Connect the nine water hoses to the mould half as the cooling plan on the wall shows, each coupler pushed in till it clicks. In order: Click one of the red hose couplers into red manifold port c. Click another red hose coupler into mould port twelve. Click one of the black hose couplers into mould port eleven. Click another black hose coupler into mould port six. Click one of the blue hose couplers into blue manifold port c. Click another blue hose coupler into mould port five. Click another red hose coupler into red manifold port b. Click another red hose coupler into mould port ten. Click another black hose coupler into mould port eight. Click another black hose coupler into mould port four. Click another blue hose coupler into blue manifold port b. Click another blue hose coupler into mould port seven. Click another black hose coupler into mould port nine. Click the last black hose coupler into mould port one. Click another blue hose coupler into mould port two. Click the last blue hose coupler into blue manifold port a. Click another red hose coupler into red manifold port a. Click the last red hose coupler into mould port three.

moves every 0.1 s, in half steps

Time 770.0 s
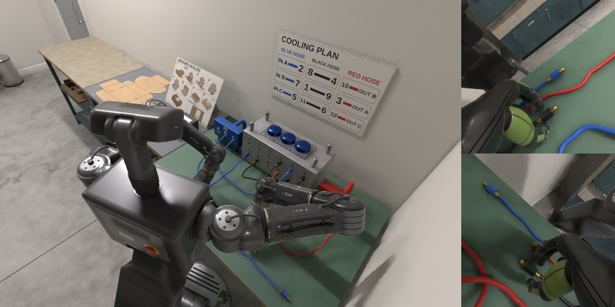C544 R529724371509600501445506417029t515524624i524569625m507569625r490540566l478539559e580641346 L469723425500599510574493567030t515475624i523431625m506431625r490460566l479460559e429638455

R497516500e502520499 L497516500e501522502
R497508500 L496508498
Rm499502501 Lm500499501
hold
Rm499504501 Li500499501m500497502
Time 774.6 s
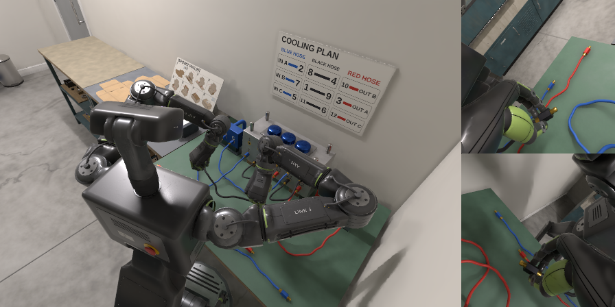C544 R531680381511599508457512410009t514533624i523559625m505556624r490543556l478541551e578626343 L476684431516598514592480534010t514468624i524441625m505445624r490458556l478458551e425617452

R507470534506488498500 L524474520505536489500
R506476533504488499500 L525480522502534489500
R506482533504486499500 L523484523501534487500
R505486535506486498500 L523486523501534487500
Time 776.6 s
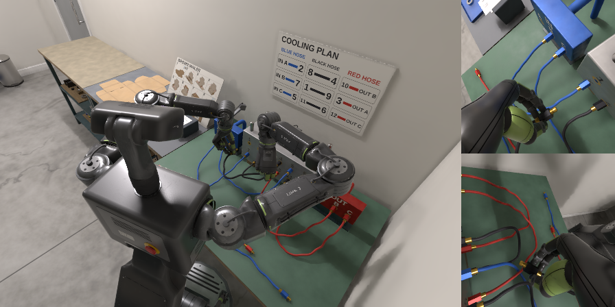C544 R541681416505596527496527404009t514533624i523559625m505556624r490543556l478541551e572623365 L506686454541585466560447440010t514468624i524441625m505445624r490458556l478458551e425628455

R496498498
hold
L498498501
L507504510
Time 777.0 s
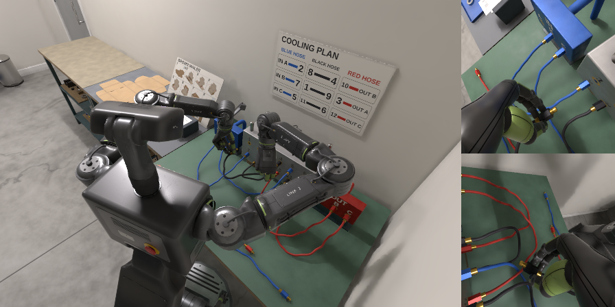C544 R541681416506596527496528404009t514533624i523559625m505556624r490543556l478541551e572623365 L506686454541585466560447440010t514468624i524441625m505445624r490458556l478458551e425628455

L517508520498498501500
L524512527497498502500
L529514531498498504500
L530514535498498504500
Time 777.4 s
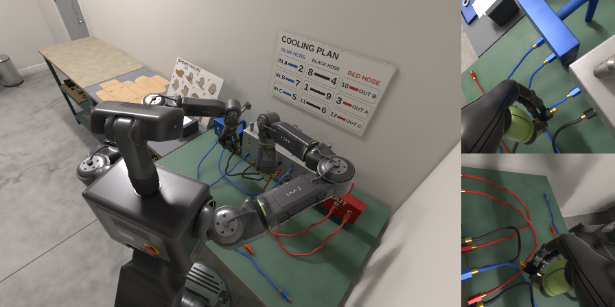C544 R541681416506596527496527404009t514533624i523559625m505556624r490543556l478541551e572623365 L512690461540585465562447442010t514468624i524441625m505445624r490458556l478458551e431631453

L530512535498498501500
L527508532
L525502529
L522498524
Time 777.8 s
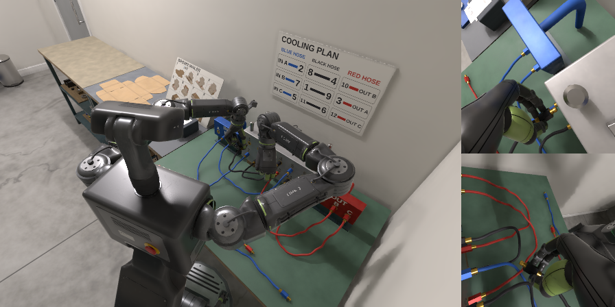C544 R541681416506596527496528404009t514533624i523559625m505556624r490543556l478541551e572623365 L518691467539585464563447443010t514468624i524441625m505445624r490458556l478458551e440634449

L518498519e533520481
L512500514e528516485
L506500508
hold
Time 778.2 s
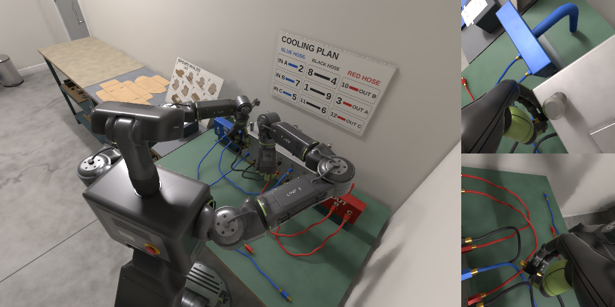C544 R541681416506596527496528404009t514533624i523559626m505556624r490543556l478541551e572623365 L522692471539585465563447443010t514468624i524441625m505444624r490458556l478458551e446636446

L498496501
hold
hold
hold
L502496503498496501500
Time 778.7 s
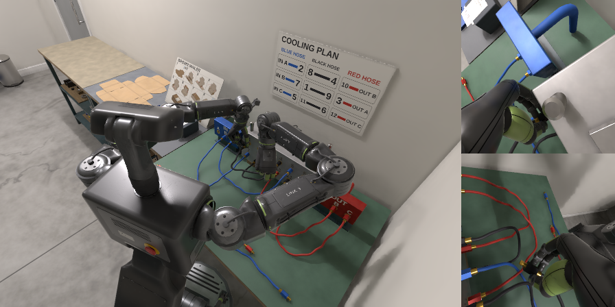C544 R541681416506596527496528404009t514533624i523559626m505556624r490543556l478541551e572623365 L522691471539585465563447443010t514467624i524441625m505444624r490458556l478458551e446636446

L506496505497494502500
L507496507498494501500
L507496507498494501500
L509496509
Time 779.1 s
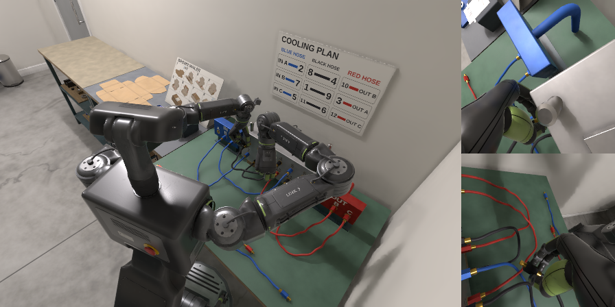C544 R540681416506596527496528404009t514533624i523559626m505556624r490543556l478541551e572623365 L523691472539585464566447447009t513467624i523441625m505444625r490458556l478458551e451637442

L510496510
L511496512502498499500
L512496511
L510496508
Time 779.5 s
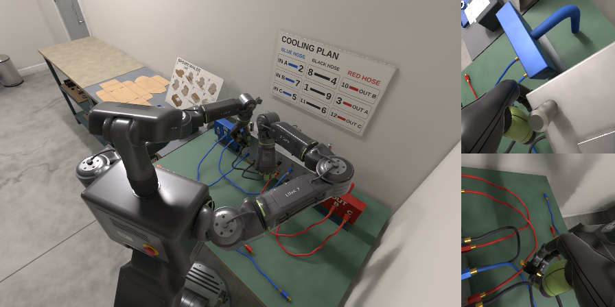C544 R540681416506596527496528404009t514533624i523559626m505556624r490543556l478541551e572623365 L524691473538585464567448448009t511466623i523441625m505443625r490458556l478458551e456638438

L510496508
hold
hold
L504496502504502495500
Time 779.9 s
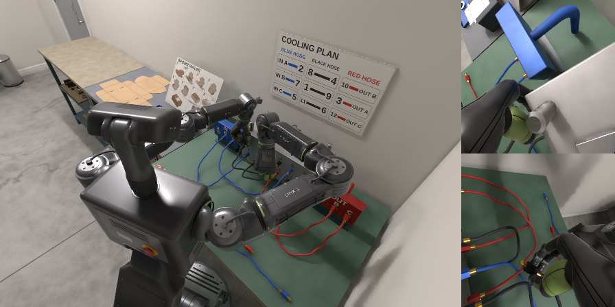C544 R540680416506596527496528404009t515533624i523559626m505556624r490543556l478541551e572623365 L524691473538585464567448448009t510465623i523441625m505442625r490458556l478458551e459639435

L497496495504504495500
L493498493504504495500
L494498492502504496500
L494496492
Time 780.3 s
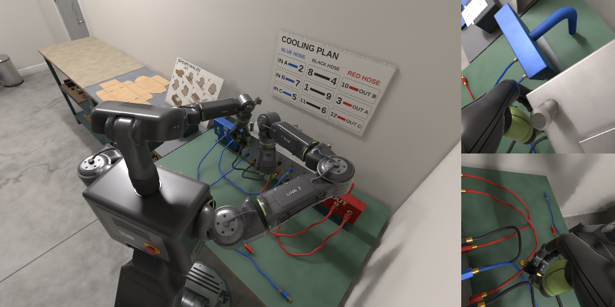C544 R541681417506596527496527404009t515533624i523559626m505556624r490543556l478541551e572623365 L524692473539585465565447445009t512466623i524441625m505443625r490458556l478458551e451637443

hold
hold
hold
Lt505473489i497516494r500499499
Lt504481493i498510496m500508495r500500501l501501501
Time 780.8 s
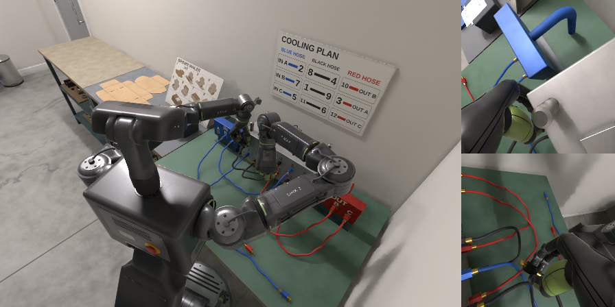C544 R541681416506596527496528404009t515533624i523559626m505556624r490543556l478541551e572623364 L524691473540585465564447445009t513466623i524441626m505443625r490458556l478458551e450636444

Lt503497499i499499499m501497499r500501504l501502505
Lt502508501i500491500m501489500r500500506
Lt502510501i500491500m500488501r500501505
Lt501511501i500491500m500490501
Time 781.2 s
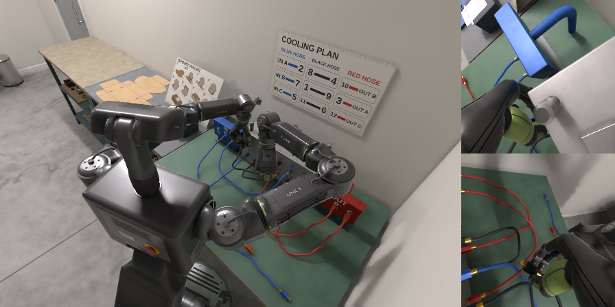C544 R541681416506596527496528404009t515533624i523559626m505556624r490543556l478541551e572623364 L523691472540585464564447445026t515473624i524432625m506432625r490459562l479460556e450636444

Lt500505500i500497500m500496500r500500502l500500502
Lr500500502
L496496498m500501500r500500502
L490482492503498500500r500500502l500500501
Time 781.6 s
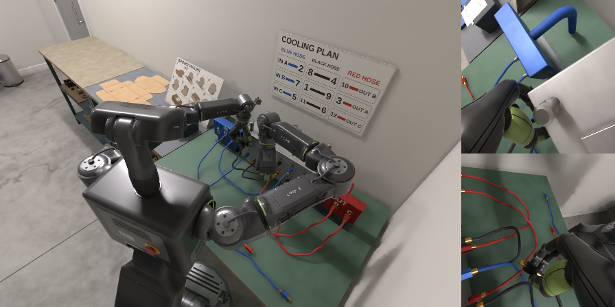C544 R541681416506596527496527404009t515533624i523559626m505556624r490543556l478541551e572623365 L523691472539585464564447445031t515476624i524430625m506430625r490459564l479460558e450636444

R496496501500498500500 L481464487504496499500r500500502
R485494510498494501500 L471446483506494498500l500501501
R474492523496486501500e480482534 L463434482506492498500r500501501
R470492531493478500500e469468543 L451424483508488501500
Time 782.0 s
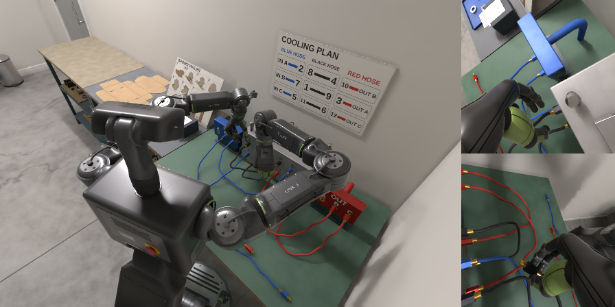C544 R538680419504597526501526403009t515533624i523559626m505556624r490543556l478541551e570622368 L519681469542586470566449445031t515476624i524430625m506431625r490459566l478461559e441629448

R471494532492472499500e463466548 L441418483508482504500l501500501
R473496528489468498500e460470548 L432418487509478509500
R476496524489468498500e459472543 L427424493511476512500
R479496522490468497500e460476540 L422440501512474514500e457446498
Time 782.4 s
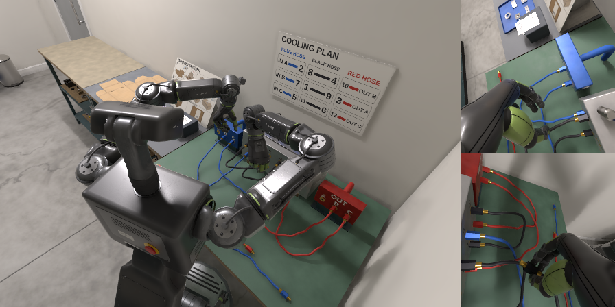C544 R532680426499598518526517405009t515533624i523559626m505556624r490543556l478541551e562615378 L503663468540590486578458454031t515476624i524430625m506431625r490460566l479461560e430618451

R481500521492468496500e463484538 L415460508510472515500e457440494
R482506520492468496500e462488536 L409480510510470518500e454450493
R482510520490468497500e461488535 L404492506510470518500e451458493
R483514517491468494500e464496535 L401498494509472516500e446450486
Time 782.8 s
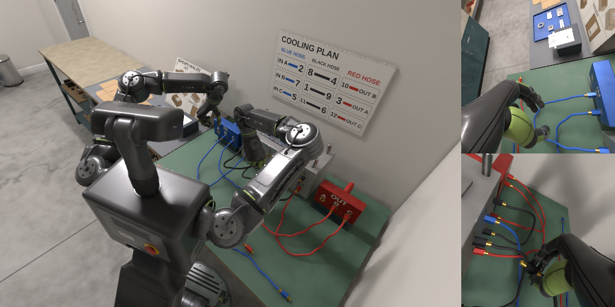C544 R529682430498599510548510413009t515533624i523559626m505556624r490543556l478541551e554611386 L483660470531595501591471470031t515476624i524430625m506431625r490460566l479461560e419607450

R483520514491468494500e470506533 L398498484506474515500e441448483
R485526510491468494500 L403498477505478514500e443466489
R489528508493470493500 L412498479504482512500e450472488
R492528506494476495500 L427498483504484512500e463470482
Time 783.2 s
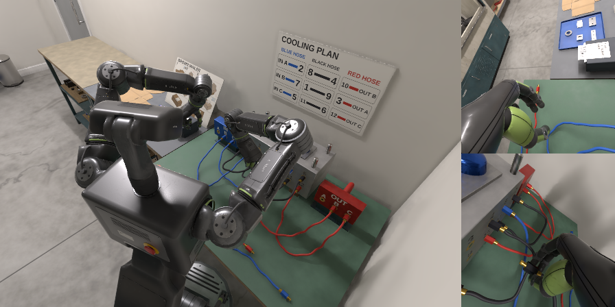C544 R526688432502600504567502426009t515533624i523559626m505556624r490543556l478541551e548613392 L463660467522597509597480484031t515476624i524430625m506431625r490460566l479461560e406597447

R495522503497482495500 L442498487502486510500e474480487
R498512501499490498500 L456498489501488509500e481492494
R499502498500496500500 L468498493500492507500
L483498497501496504500
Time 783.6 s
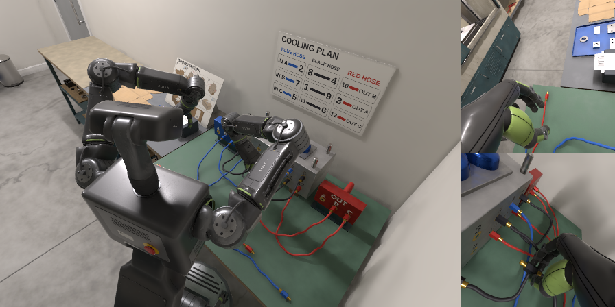C544 R526690433502600502572500430009t515533624i523559626m505556624r490543556l478541551e547614394 L454660466516598512598485491031t515476624i524430625m506431625r490460566l479461560e400594444

hold
hold
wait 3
R500498497 L502498496
hold
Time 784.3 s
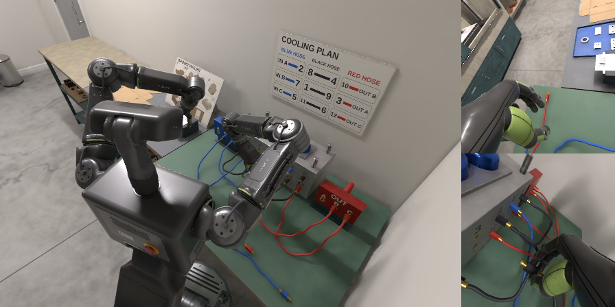C544 R526690433502600502572500430009t515533624i523559626m505556624r490543556l478541551e547614394 L454660466515598512599486491031t515476624i524430625m506431625r490460566l479461560e400594444

hold
hold
R510502508498500501500
R521510519
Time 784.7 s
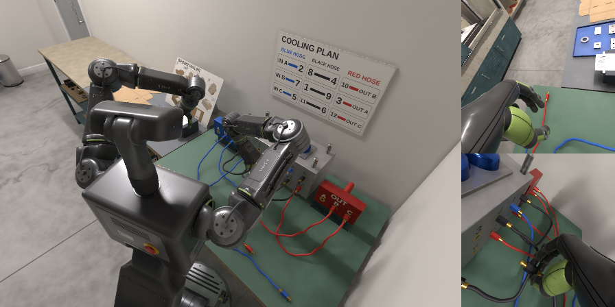C544 R527691433502600502572500430009t515533624i523559626m505556624r490543556l478541551e547615394 L454660466515598512599486491031t515476624i524430625m506431625r490460566l479461560e400594444

R526520526498502501500
R527528528497502502500
R527540525497502502500
R524550520
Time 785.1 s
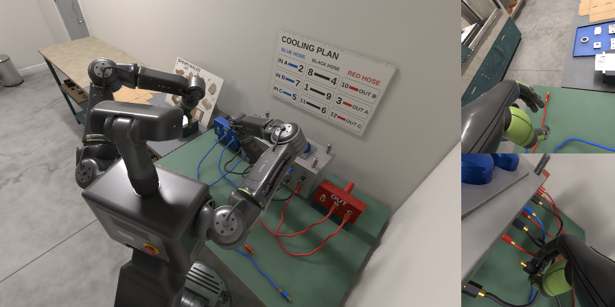C544 R533697439500600499570499429009t515533624i523559626m505556624r490543556l478541551e547621397 L454660466515598512599486491031t515476624i524430625m506431625r490460566l479461560e400594444

R518554515
R515552511
R519540516
R522524521
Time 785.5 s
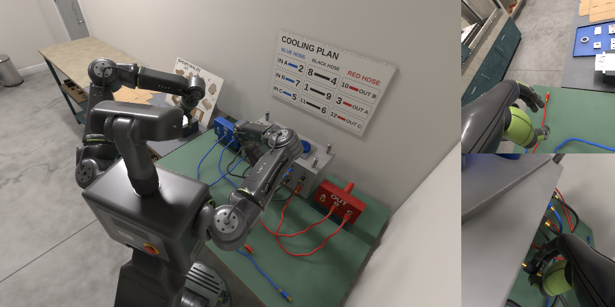C544 R537708443500600499570499429009t515533624i523559626m505556624r490543556l478541551e546628399 L454660466515598512599486491031t515476624i524430625m506431625r490460566l479461560e400594444

R523510523
R521502519
R518500515
R511498509
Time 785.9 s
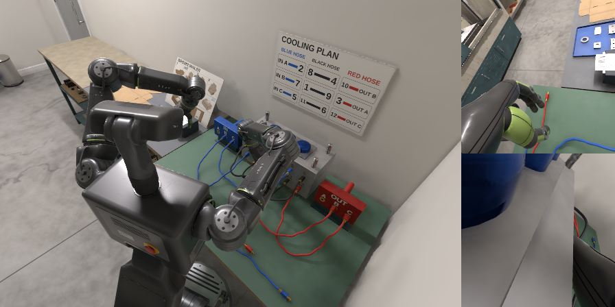C544 R541710447500600499570499429009t515533624i523559626m505556624r490543556l478541551e545631401 L454660466515598512599486491031t515476624i524430625m506431625r490460566l479461560e400594444

R505496504
R504496502
hold
hold
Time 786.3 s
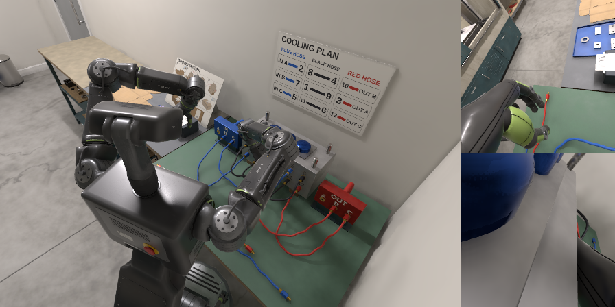C544 R542710448500600499570499429009t514533624i523559626m505556624r490543556l478541551e544631401 L454660465515598512599486491031t515476624i524430625m506431625r490460566l479461560e400594444

R489498488
R476498473
R462498460
R459496455
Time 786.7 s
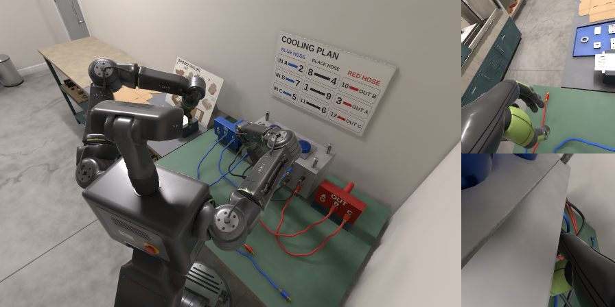C544 R538710444500600500570499429009t515533624i523559626m505556624r490543556l478541551e546629400 L454660466515598512599486491031t515476624i524430625m506431625r490460566l479461560e400594444

R464496462
R473498472
R487498485
hold
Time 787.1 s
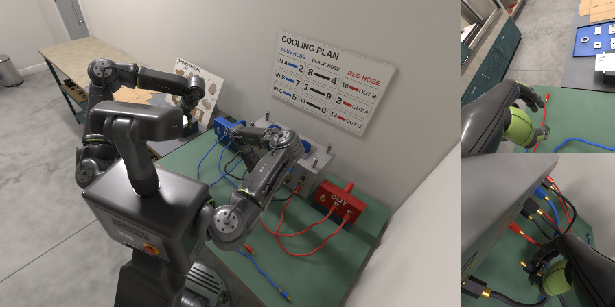C544 R532710438500600500570500429009t515533624i523560626m505555624r490543556l478541551e547628399 L454660466515598512599486491031t515476624i524430625m506431625r490460566l479461560e400594444

hold
hold
R505498504
R511498512502498499500
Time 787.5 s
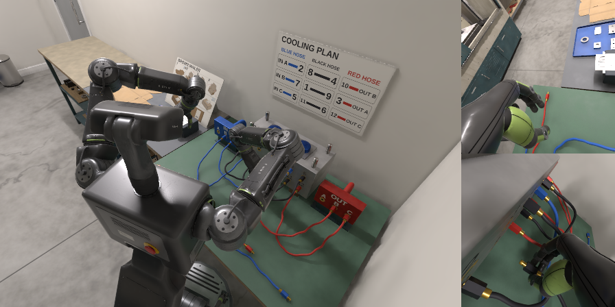C544 R533710439500600500570500429009t515533624i523560626m505555624r490543556l478541551e547628399 L454660466515598512599486491031t515476624i524430625m506431625r490460566l479461560e400594444

R517498517
R522498521502498499500
R524496524502496499500e490500507
R524496524502496499500
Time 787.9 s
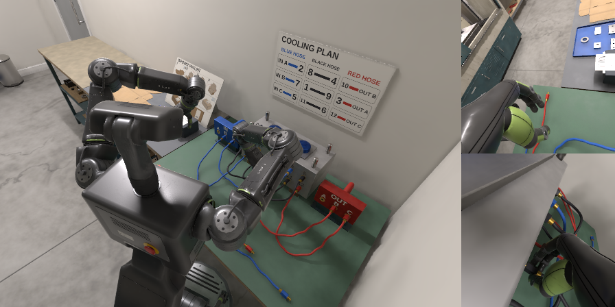C544 R537710443501600500572500430009t515533624i523560626m505555624r490543556l478541551e546629399 L454660466515598512599486491031t515476624i524430625m506431625r490460566l479461560e400594444

R522496521
R519498516502498499500
R514498512
R510498508
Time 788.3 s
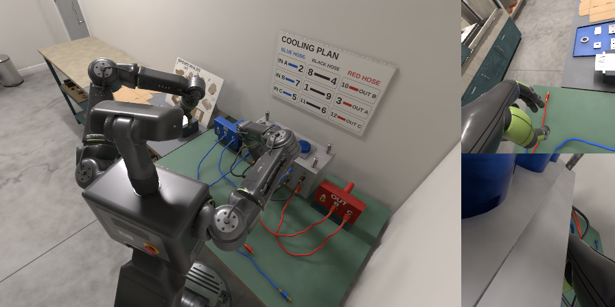C544 R541710448501600501573500431009t515533624i523560626m505555624r490543556l478541551e545630400 L454660466515598512599486491031t515476624i524430625m506431625r490460566l479461560e400594444

R505498504
hold
hold
R504498502502502499500
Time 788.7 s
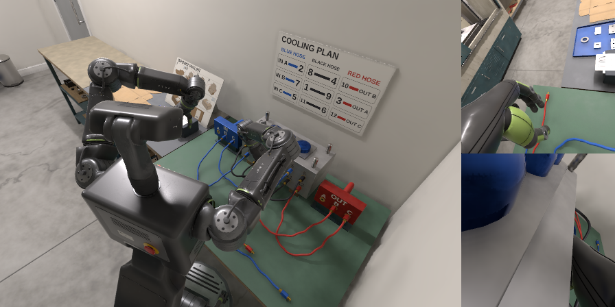C544 R542710449501600501573500431009t515533624i523559626m505555624r490543556l478541551e545630401 L454660466515598512599486491031t515476624i524430625m506431625r490460566l479461560e400594444

R506498508502506499500
R507496510500508497500
R509496509500506500500
R510496510502504499500
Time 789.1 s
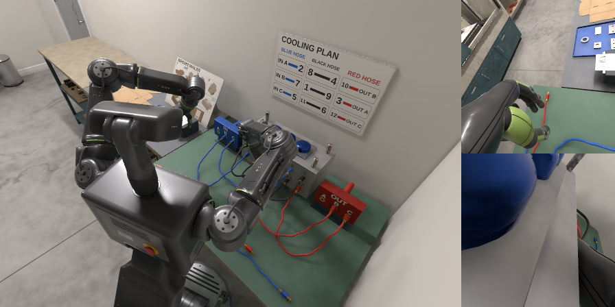C544 R543710450502600501570499428009t514533624i523559626m505556624r490543556l478541551e543631402 L454660465515598512599486491031t515476624i524430625m506431625r490460566l479461560e400594444

R511496512503504498500
R512496514
R514496512505500497500t505530488i498484494l500501500
R515496514507500495500
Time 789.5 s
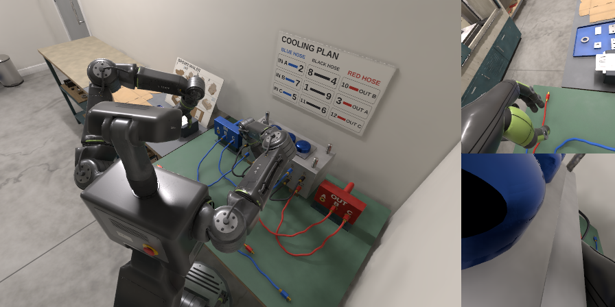C544 R544710451503600501569499427009t513534624i523560626m505556625r490543556l478541551e543632402 L454660465515598512599486491031t515476624i524430625m506431625r490460566l479461560e401594444

R512496514
R510496510505500497500
hold
R505496504502498499500
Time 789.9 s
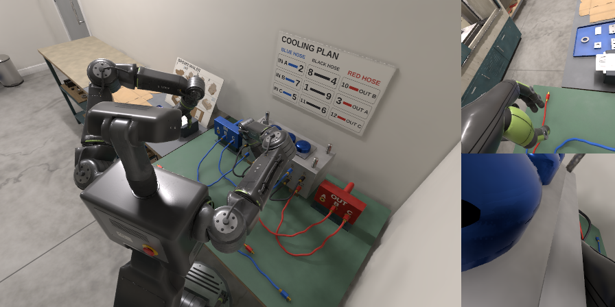C544 R544710451504600503569499427009t512534624i523560626m505557625r490543556l478542551e543632402 L454660465515598512599486491031t515476624i524430625m506431625r490460566l479461560e401594444

R499496498502494499500
R497496495501494502500
R497496495500494503500
R497496495i498482493m500485493
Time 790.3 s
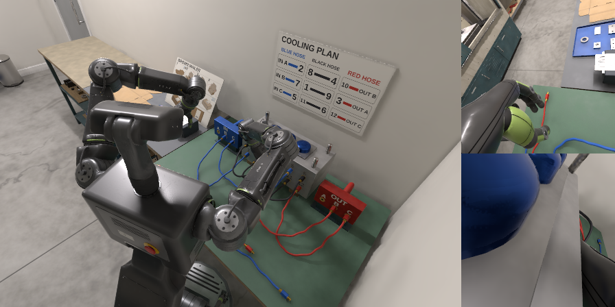C544 R544710451503600503571500430009t513534624i523560626m505557625r490543556l478542551e544631401 L454660466515598512599486491031t515476624i524430625m506431625r490460566l479461560e401594444

hold
L497498495
hold
hold
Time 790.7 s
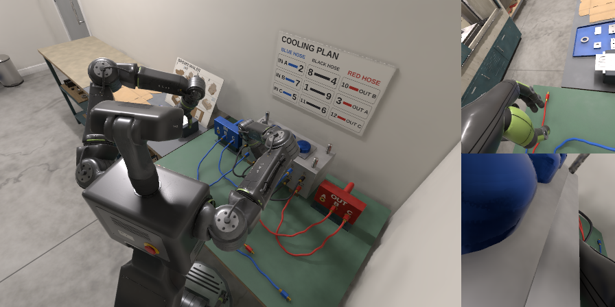C544 R544710450503600503572500430009t515534624i525560626m507557625r490543556l478542551e544630401 L454660465515598512599486491031t515476624i524430625m506431625r490460566l479461560e400594444

Rt502521493i497489496m499491496r500499502l500499501
Rt501504498i498500498m499503499r500499504l501498505
Rt500492500i500509500m500511500r500496507l501497506
Rt500490500i500509499m500513500r500498508l501498507
Rt500489501i500509500m500511501
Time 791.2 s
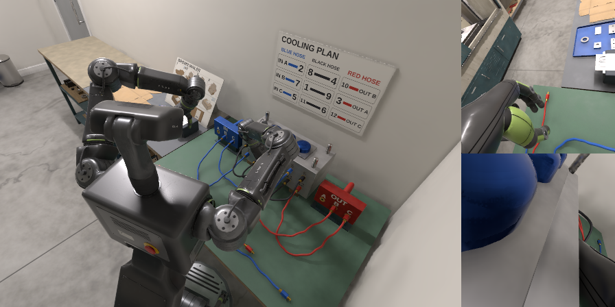C544 R543710450503600503572500430022t515529624i524567625m507566625r490540563l479539557e544630401 L454660466515598512599486491031t515476624i524430625m506431625r490460566l479461560e400594444

Rt500495500i499503500m500504500l500500502
Rt500499500l500500501
R500496497m500499500r500500501
R494484492502500499500i500499500
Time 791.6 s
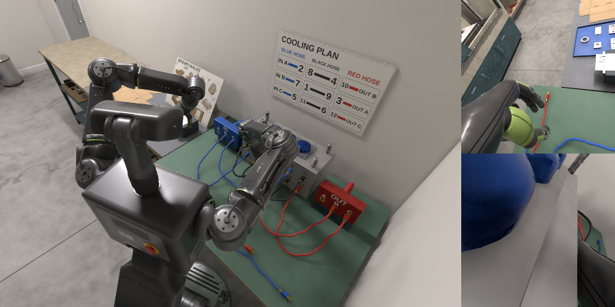C544 R543709450503600503572500431031t515524624i523570625m506570625r490540566l478539559e544630401 L454660466515598512599486491031t515476624i524430625m506431625r490460566l479461560e400594444

R488470486503502498500
R485454481504506499500
R481444477506512501500
R476434473508520504500
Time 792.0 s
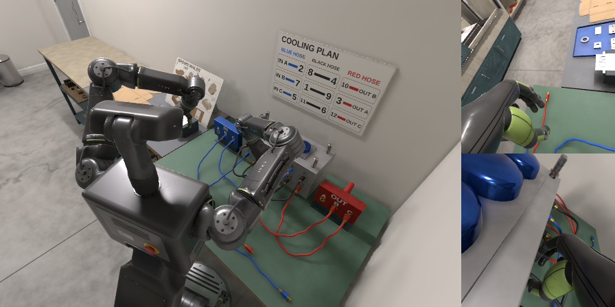C544 R541701447504600506569502427030t515524624i524569625m506569625r490540566l478539559e546624398 L454660465515598512599486491031t515476624i524430625m506431625r490460566l479461560e400594444

R473426468509526509500
R473428468509528509500
R475434468509526509500e513462474
R479444473509524509500
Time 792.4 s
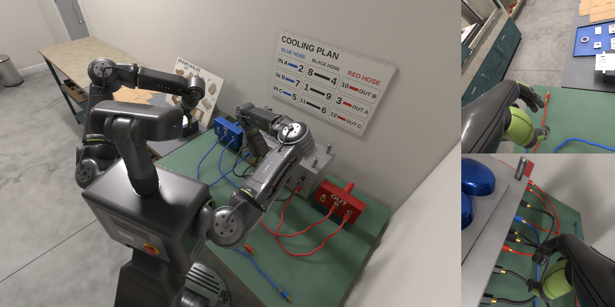C544 R534685440500599514551512415030t515524624i524569625m506569625r490540566l478539559e550615392 L454660465515598512599486491031t515476624i524430625m506431625r490460566l479461560e400594444

R482454478506522508500
R486466483505516507500
R489476488503512505500
R494486492
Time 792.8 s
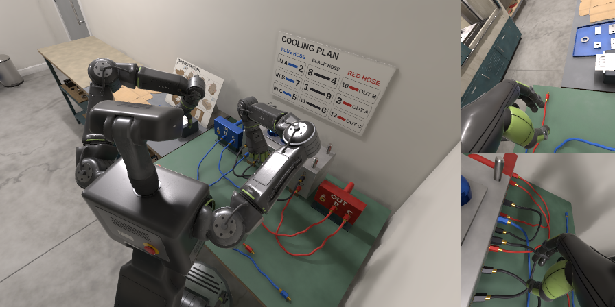C544 R532678438498599517541517410030t515524624i524569625m506569625r490540566l478539559e553611387 L454660465515598512599486491031t515476624i524430625m506431625r490460566l479461560e400594444

hold
R499498498
hold
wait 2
B500502497
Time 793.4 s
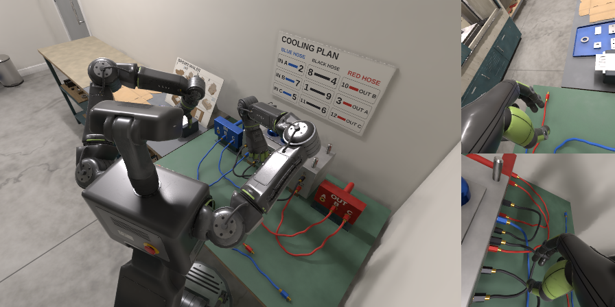C544 R532678438497599517541516410030t515524624i524569625m506569625r490540566l478539559e553611387 L454660465515598512599486491031t515476624i524430625m506431625r490460566l479461560e400594444

B499506487
B498513472
B497519458
B497525446
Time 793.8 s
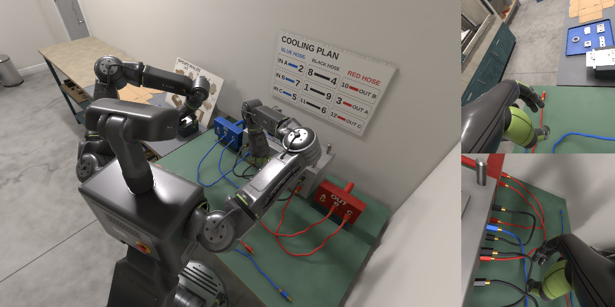C544 R534678431499599517532516407030t515524624i524569625m506569625r490540566l478539559e550611380 L459660466516598511597486482031t515476624i524430625m506431625r490460566l479461560e403594449

B497529437
B497532431
B497533428
B497533427
